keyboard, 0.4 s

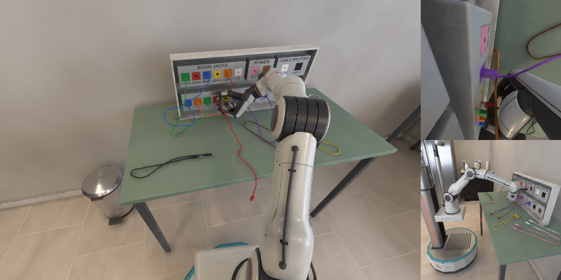R 29 483 767, -96 6 26, 3 99 -12, 0, tips 22 52 155, 26 79 157, 9 64 89, -14 61 79, -31 59 72. Base. Camera 583, 0 70 72, 100 0 0

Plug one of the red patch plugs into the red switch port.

> a4 f2 s3
